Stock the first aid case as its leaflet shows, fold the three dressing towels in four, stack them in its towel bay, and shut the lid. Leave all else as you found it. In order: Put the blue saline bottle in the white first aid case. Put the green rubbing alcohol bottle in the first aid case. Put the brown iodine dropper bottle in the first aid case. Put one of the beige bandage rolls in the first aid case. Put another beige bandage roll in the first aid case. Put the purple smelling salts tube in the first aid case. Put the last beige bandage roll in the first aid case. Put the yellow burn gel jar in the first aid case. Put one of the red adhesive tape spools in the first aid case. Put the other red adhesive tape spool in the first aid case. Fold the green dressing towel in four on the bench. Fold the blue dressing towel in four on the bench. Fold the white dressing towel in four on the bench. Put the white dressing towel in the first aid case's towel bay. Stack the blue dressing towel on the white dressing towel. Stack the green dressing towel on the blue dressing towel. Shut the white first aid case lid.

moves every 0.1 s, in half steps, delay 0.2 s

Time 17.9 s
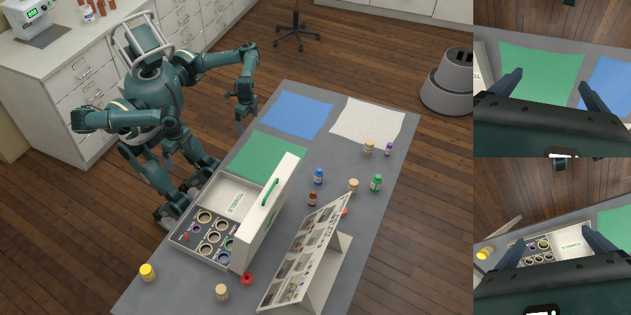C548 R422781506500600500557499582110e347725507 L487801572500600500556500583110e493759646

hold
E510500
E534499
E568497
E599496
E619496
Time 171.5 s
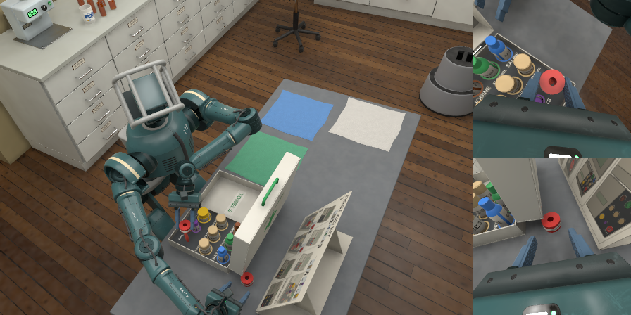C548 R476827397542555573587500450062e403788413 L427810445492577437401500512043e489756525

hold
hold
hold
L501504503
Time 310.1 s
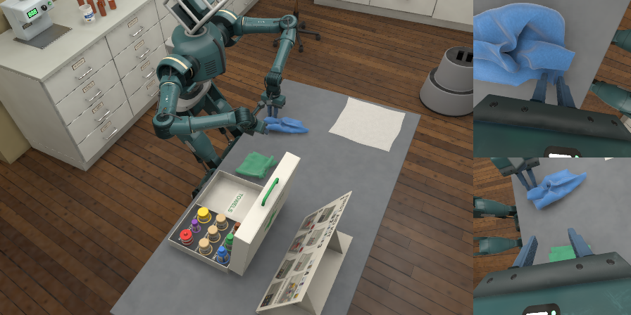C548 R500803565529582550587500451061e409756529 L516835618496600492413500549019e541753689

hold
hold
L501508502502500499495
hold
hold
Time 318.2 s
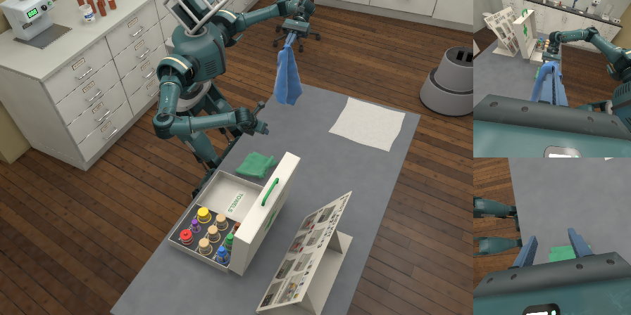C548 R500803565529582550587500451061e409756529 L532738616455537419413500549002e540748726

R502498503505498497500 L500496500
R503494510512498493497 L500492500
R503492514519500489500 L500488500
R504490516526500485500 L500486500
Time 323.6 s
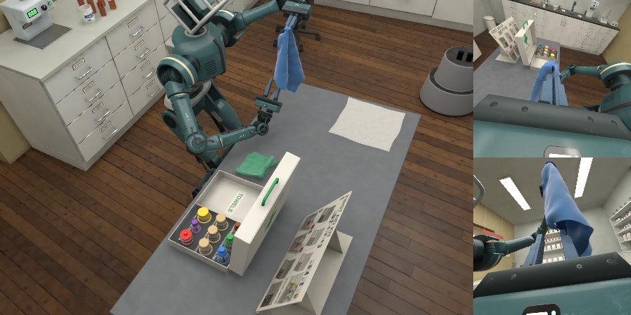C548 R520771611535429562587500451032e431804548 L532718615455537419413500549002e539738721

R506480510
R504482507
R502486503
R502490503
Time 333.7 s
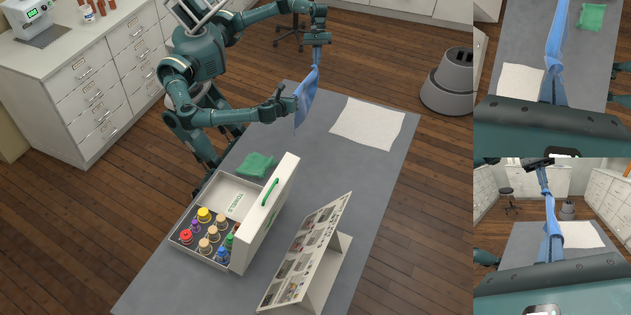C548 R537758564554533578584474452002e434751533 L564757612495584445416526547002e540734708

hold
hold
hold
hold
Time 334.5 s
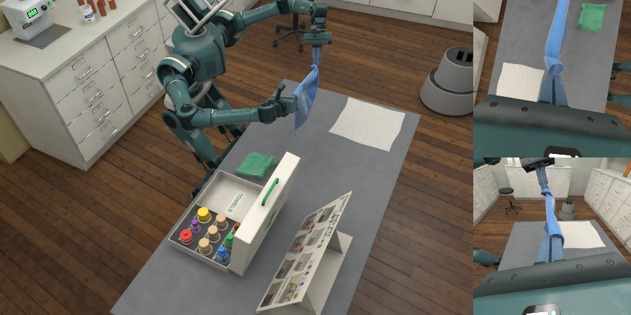C548 R537758564554533578584474452002e434751533 L564757612495584445416526547002e540734708

hold
hold
hold
hold
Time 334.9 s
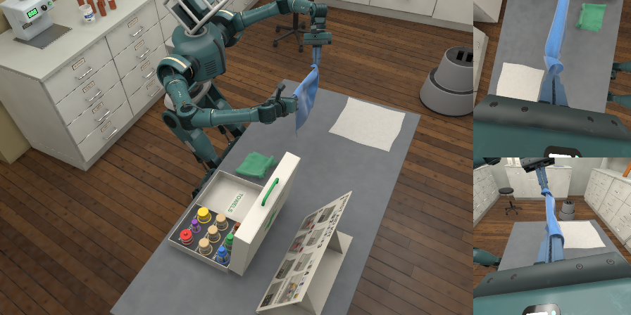C548 R537758564554533578584474452002e434751533 L564757612495584445416526547002e540734708

hold
hold
hold
hold
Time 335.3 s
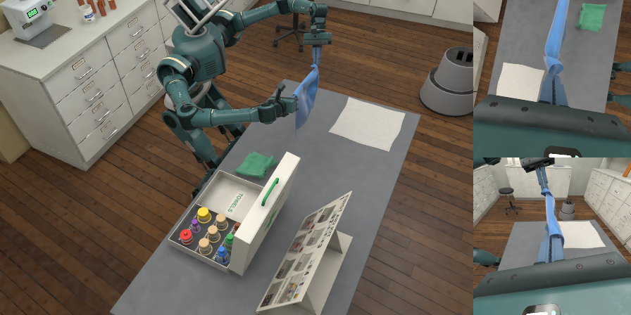C548 R537758564554533578584474452002e434751533 L564757612495584445416526547002e540734708

hold
hold
hold
hold
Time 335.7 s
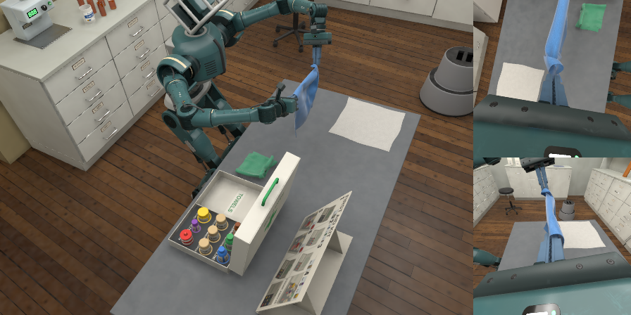C548 R537758564554533578584474452002e434751533 L564757612495584445416526547002e540734708

hold
hold
hold
hold
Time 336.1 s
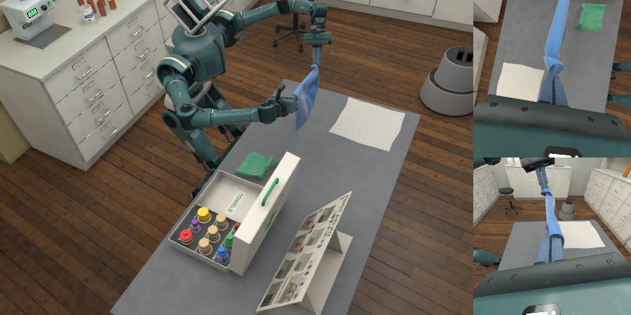C548 R537758564554533578584474452002e434751533 L564757612495584445416526547002e540734708

hold
hold
hold
R504512495498500501500 L505512497
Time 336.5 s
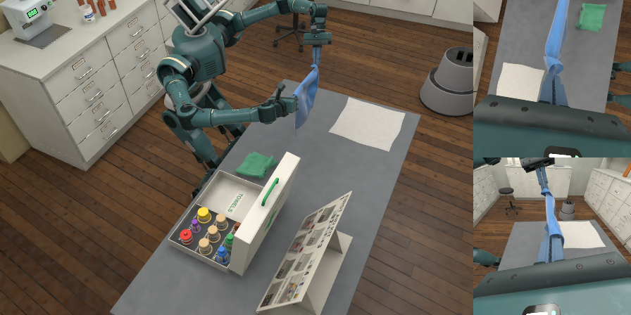C548 R537758564554533578584474452002e434751533 L564757612495584445416526547002e540734708

R511526491496502505500 L510526494
R516540488494502506500 L517540490
R520548486494502506500 L524548489
R522554486495502507500 L525554488
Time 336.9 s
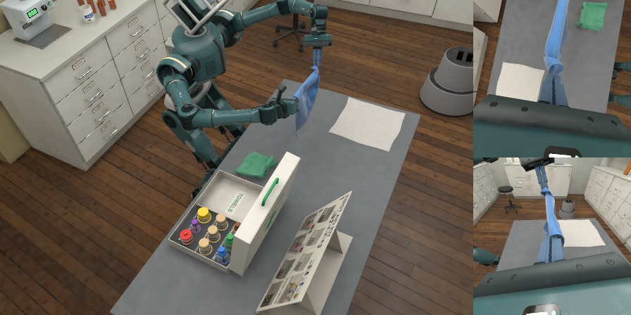C548 R538760563554535577584475452002e435751534 L565760611495584446416526548002e540736707

R523558485493502508500 L524556486
R518560487493502508500e524508510 L519560489
R509560492494502510500e516502507 L510560494501500502500
R494556501495502516500e505506502 L495556503504500507500
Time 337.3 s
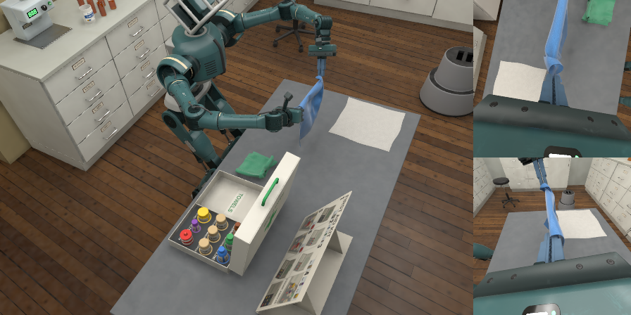C548 R544774560552542574585477453002e442754536 L571774608495584446416526548002e542743704

R481550511500502521500e494504497 L481552511507500512500
R469546518504500523500e485500494 L470548519508500514500
R463542521502500524500e482504492 L463548523509500516500
R462542522501500522500e479504491 L463544523509500516500
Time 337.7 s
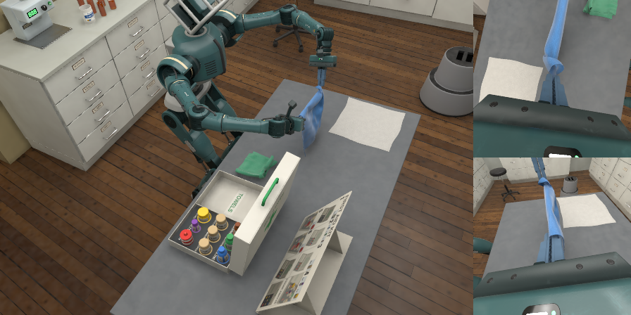C548 R542786561547550573587488452002e441755536 L569786609490585449414519548002e543748705

R462542522503500521500 L462544522509500516500
R462542522503500521500 L462544522509500516500
R463540523503498521500 L462542522509500516500
R461540524504498523500 L460542523509500516500
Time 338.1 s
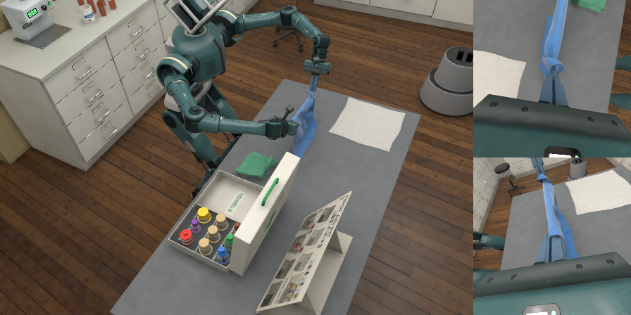C548 R533795565538556574587504451002e437756534 L560796614480586454413505549002e543752709

R460540523504500523500 L462542522508500514500
R460538523503498521500 L460540523508500514500
R458536524502496520500 L460536523509500516500
R458532524502496520500 L459534525510500517500e500510509
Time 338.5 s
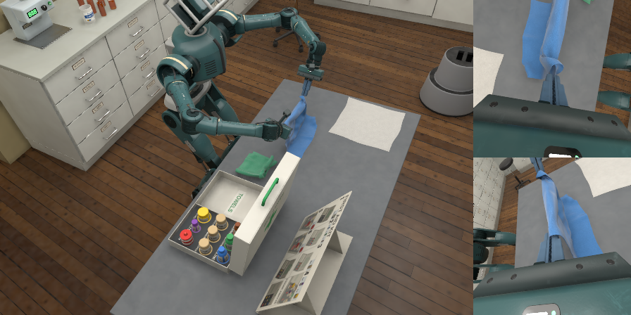C548 R525803570530559575586518452002e435757533 L553804618471586459413494549002e543755712

R458532524503496521500 L458532524510502517500
R459530525503496521500 L458532524509502516500
R459530525503496521500 L458532524509500516500
R458530524502496520500 L456532525509500516500
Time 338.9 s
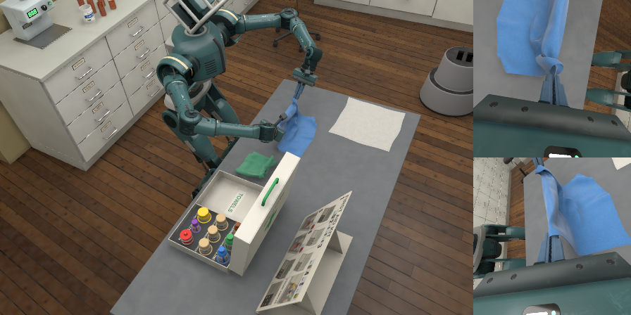C548 R515812576517562577582534455002e432758533 L542813624459584466415478548002e543759715

R458530524502496520500e499500498 L458532524510500517500
R458530524503496521500e504496500 L458530524510500517500
R459528525503496521500e503504501 L459530525511500515500
R459528525502496520500e500508500 L459530525509500516500e498512508
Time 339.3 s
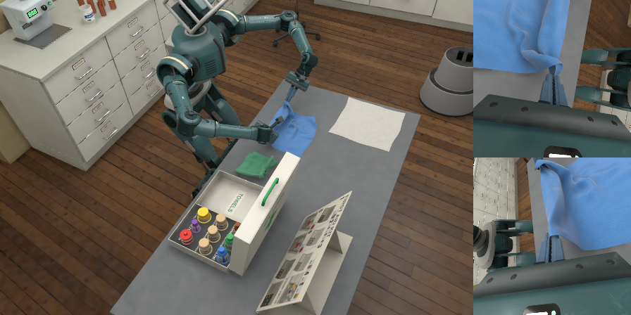C548 R507818580506563578578546457002e432758532 L534819629450581470418466546002e543763717

R462528522503496517500e500508500 L463528521508500514500
R470522517502496515500 L470522517507502512500
R477516513501496511500 L477516513505500509500
R488508507501498506500 L488508507
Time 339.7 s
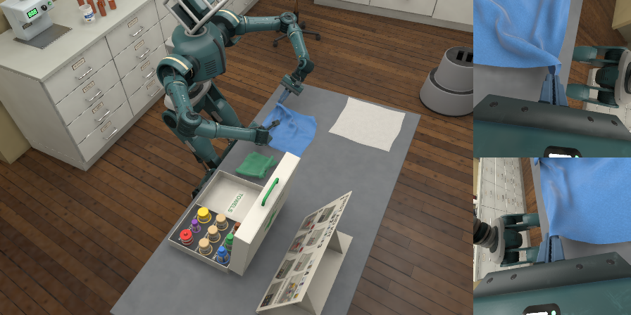C548 R497825586494561579571559460002e432760533 L524826634440576476423453543002e542767719

L497502502501500502500
R500500500
hold
hold
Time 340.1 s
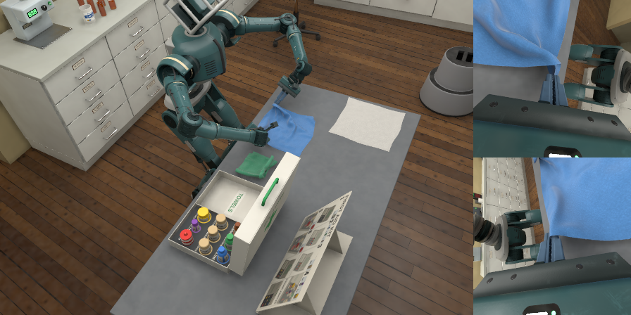C548 R494826587490560579569562462002e432760533 L522828636438575477424450542002e542767719

R500500500500500500516 L500500500500500500516
hold
hold
hold
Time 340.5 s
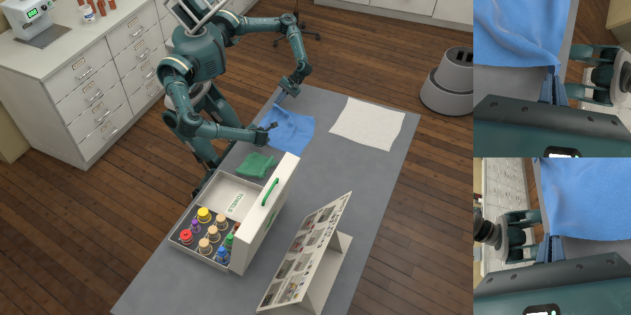C548 R494826587490560579569562462013e432760533 L522828636438575478425450542012e542768719

R500498500500500500503 L500500500500500500503
R497494495496500497500 L503496505501500497500
R495488487493498495506 L508490509501502493506
R492482477490496494500 L513482515500504491500
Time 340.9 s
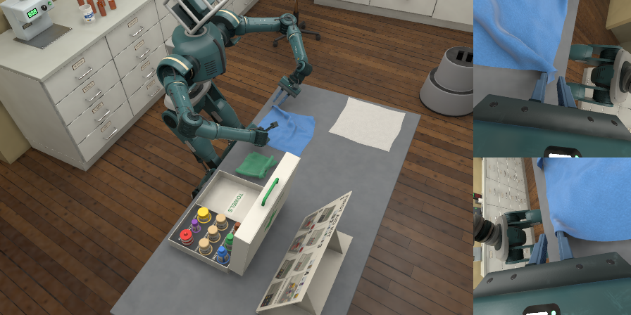C548 R494826587490561579569561461021e432760533 L522828636438575478424450542021e542768719

R491476471487494493506 L517478518500504488506
R497474470482492492500 L521476513500504484500
R506476469476492490503 L527476508501504481503
R513482474472492491500 L527480499503502477500
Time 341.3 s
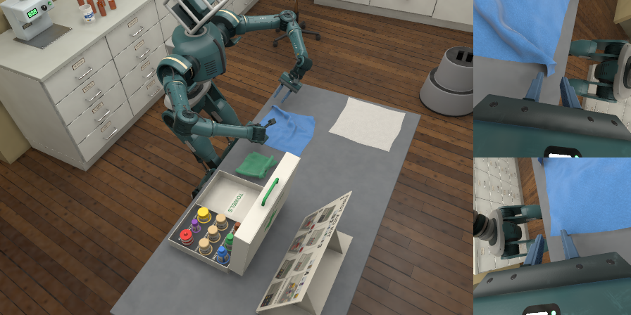C548 R493821581491569571574553458033e428755532 L526823639445581479421458544033e542763723

R519490480470494492503 L525486491505502476503
R523494485470494492500 L526490485505504476500
R528494484469494490504 L529492482505504476503
R531492485469494490500e526464513 L528492480505504476500
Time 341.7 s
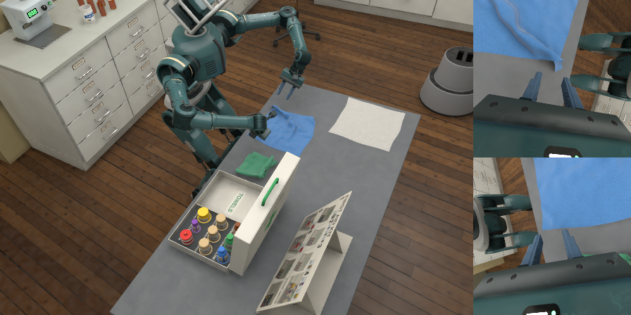C548 R497818576493584554580537452039e430748533 L532820638460590483416471545039e542758720

R533492486469494490503e527464515 L529490479504504475503
R533494486470494492500e528468517 L529490479504502475500
R532494484470496492500 L528490480505502476503e501472465
R530492483470496492500 L528488480505504476500
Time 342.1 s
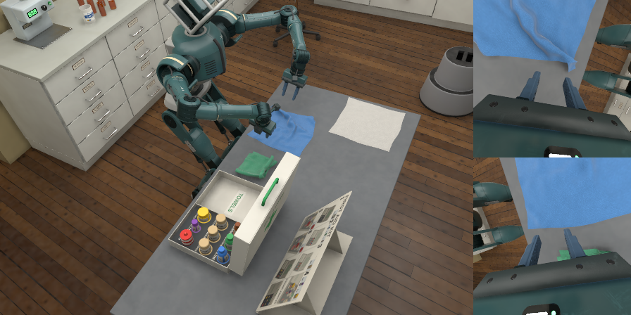C548 R503817573498594535584521450046e434742535 L538818634475596487413483547045e543754715

R529490486472494491504 L526488481505504476500
R524494489475496493500 L521492484504502482500
R518496492482496496500 L515494487502502487500
R510496497492498498500 L509498495501500493500
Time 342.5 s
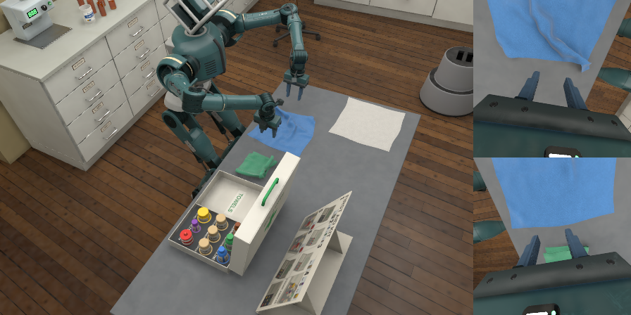C548 R510815569503599514587504450050e440736539 L543816629491599492413496549048e543749709

L502500499501500497500
L500500500
hold
hold
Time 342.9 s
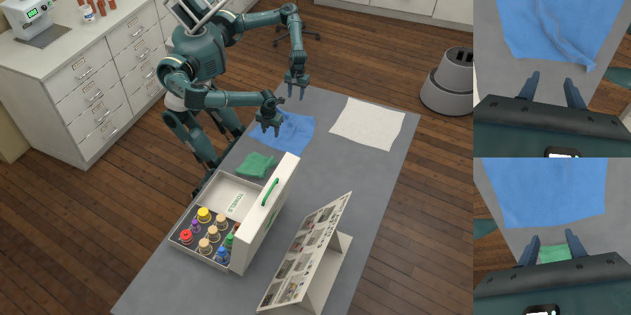C548 R511814569504600508587500451050e442734540 L545815628496600492413500549048e543747707

R507502501500506500500 L495500498500494500500
R517502502500514500500 L486502496497486499500
R525502504502522499500 L481502495496478500500
R532502505501528497500 L475502493496470500500
R537504504501532497500 L470504492496466500500
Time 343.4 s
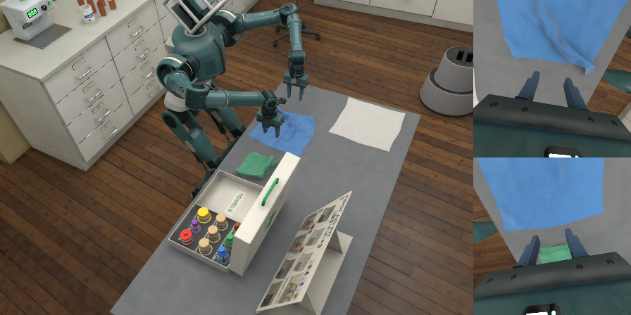C548 R513814569505600508584500446050e443734541 L544815628496600491410501544048e543747707

R537504504503534496500 L470504492496466500500
R540504505503536496500 L470502492496466500500
R540502505503534496500 L470502492496466500500
R538504506502534499500 L470504492496466500500
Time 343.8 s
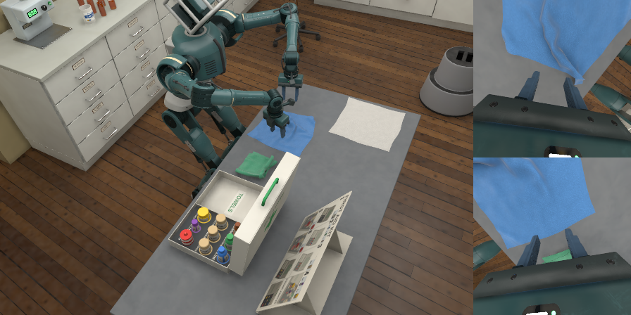C548 R522815570509599507567499426050e450735545 L537816626499599487402502518048e543747706

R538504506502534499500 L472504491496466500500
R535504505501534497500e526496522 L473504492496466500500e497490490
R535504505503534496500e523496521 L473504492494466501500
R535504505503534496500 L475504491496466500500
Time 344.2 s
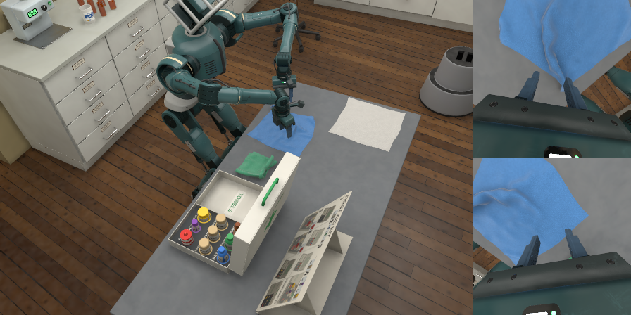C548 R529816571512599506548499412050e455736548 L531817624503599484400502495048e542746705

R533506506501534497500 L476506490496466500500
R534508508501534497500 L476508490496466500500
R534508508501534497500 L475508493497466502500
R535512510501534497500 L473510492498466501500
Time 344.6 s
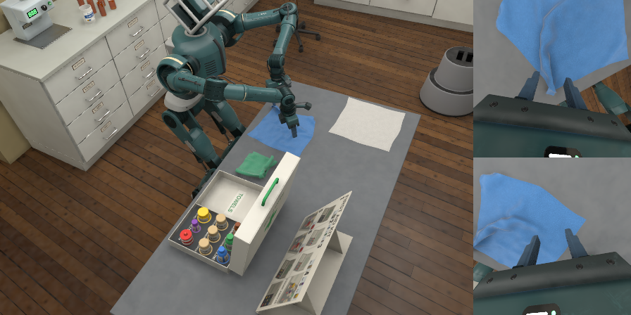C548 R538817573516599503520500402050e462736554 L525818622508598482406501466048e542745701

R540514514501532497500e533524525 L469514490498466501500
R541516516499534498500e535530529 L470518487500466500500
R539518517499534498500e534520536 L474520487500466500500
R536518519499534498500e534516540 L475520489500466500500
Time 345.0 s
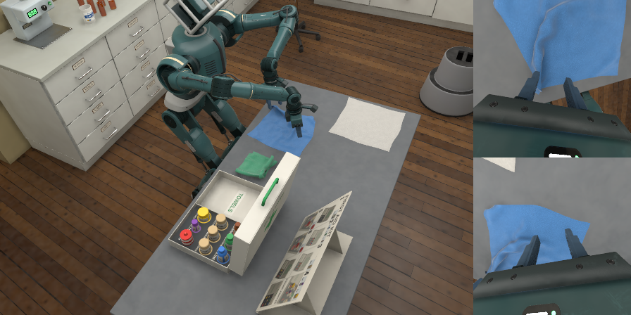C548 R547820575518598499494500400050e469740560 L518821620512598483418500443048e541746694

R536520519499534498500 L476520490500466500500
R533522518499532498500 L480518488500466500500
R532520516499532498500 L478518489500468500500
R526514513500526500500e518532529 L482514492500474500500
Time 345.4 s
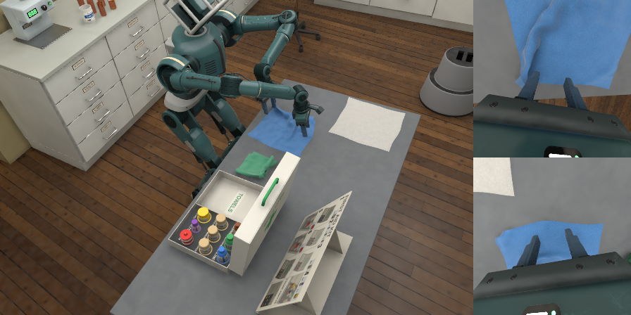C548 R555824579519598493468500405050e476745570 L513825617516598487436500423048e540748685

R518512511500518500500e514528520 L487512493500482500500
R509508504499510498500e506512510 L493506495500490500500
L497502499
hold
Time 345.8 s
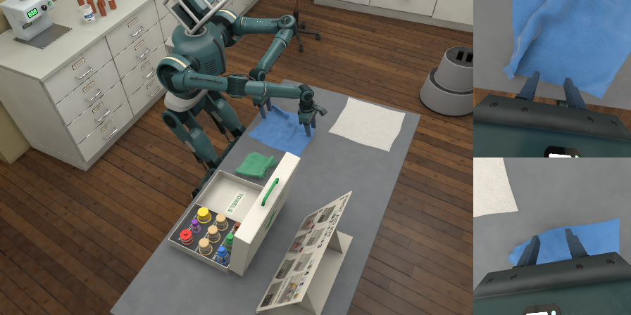C548 R560827583518598490452500412050e480750575 L510828616518598490450501413048e538750680

R500498500
hold
R500504500 L500504500
R497510499 L500510500
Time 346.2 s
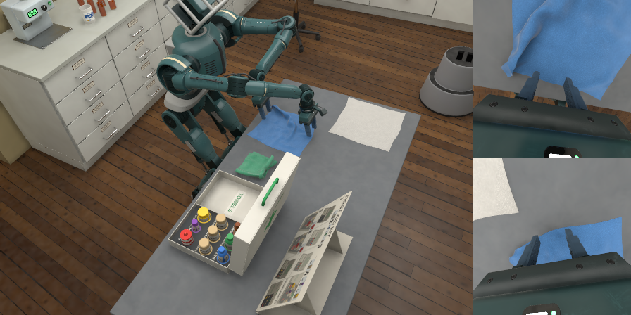C548 R560827582518598489451500413050e480750575 L509828616518598490451500413048e538750680

R494516501 L502518499
R492520502 L502522499
R492522502 L502522499e501506497
R491524500 L502522499e501506497
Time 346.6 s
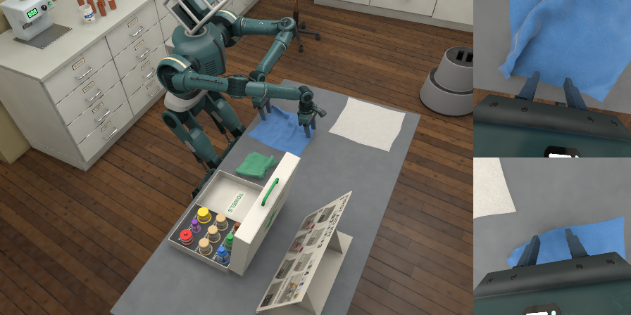C548 R559830583518598489451500413050e480751574 L510831615518598490451501413048e538752680

R491520500 L500518500e498508497
R494514501 L500514500
R496508500 L500506500
hold
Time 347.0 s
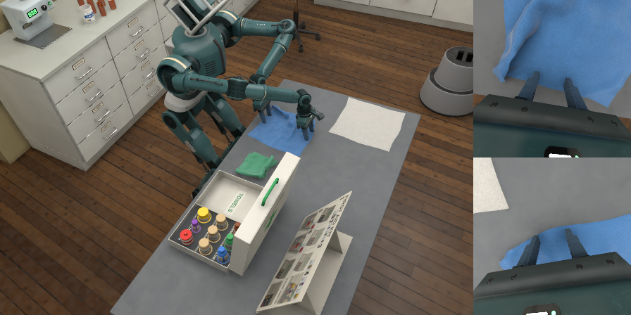C548 R557834583519598489451500413050e479753573 L510835615519598490451500413048e538753679

hold
R500508500501500502494 L500506500500500500496
hold
L500508500
hold
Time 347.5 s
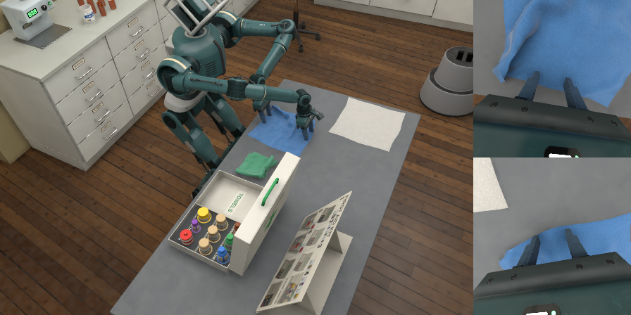C548 R557834583518598489451499413049e479753573 L510835615519598490451500413047e538753679

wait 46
R499508503502500499494 L501508502501500502493
hold
hold
hold
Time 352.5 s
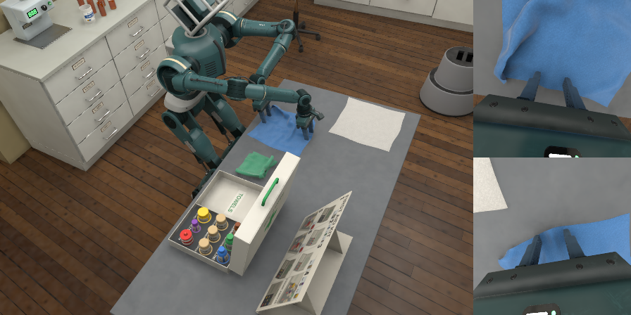C548 R557834583518598489451499413040e479753573 L510835615518598490451500413043e538753679

R501508502501500502494 L501508502500500500494
hold
hold
hold
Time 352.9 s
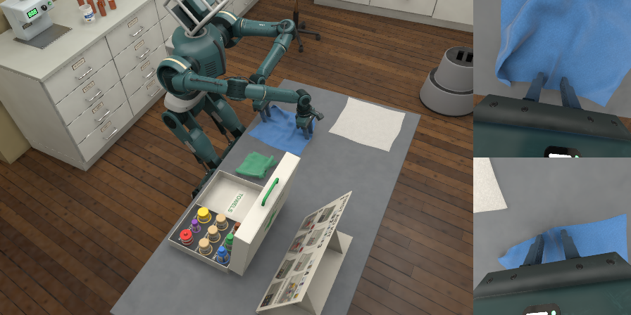C548 R557834582518598489451499413032e479753573 L510835615518598489451500413032e538753679

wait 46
R499508503502500499494 L501508502501498502494
hold
hold
R501508502
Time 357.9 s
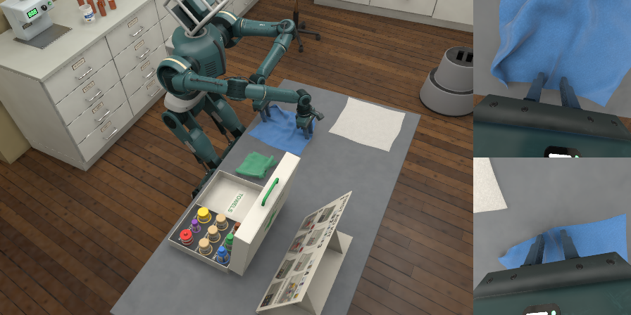C548 R557834583518598489451500413026e479752573 L510835615518598490451500413026e538753679

hold
hold
hold
hold
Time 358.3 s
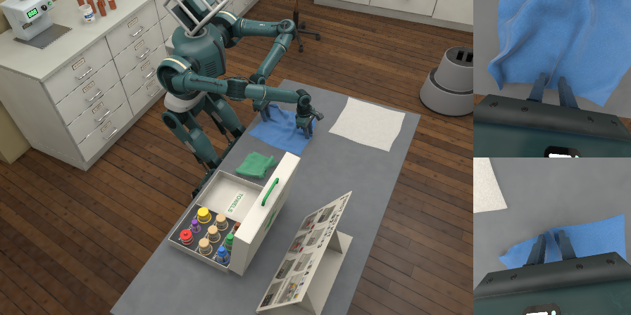C548 R557834583518598489451500413027e479753573 L510835615518598490451500413026e538753679

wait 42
R501508502500498500494 L502508499500500500494
hold
R501508502501500502497
L501508502
hold
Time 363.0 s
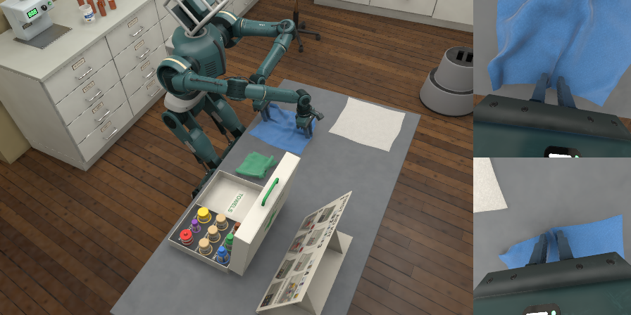C548 R557834583518598489451499413018e479753573 L510835615518598489451500413020e538753679

R499508503502500499496 L501508502501500502494
hold
hold
hold
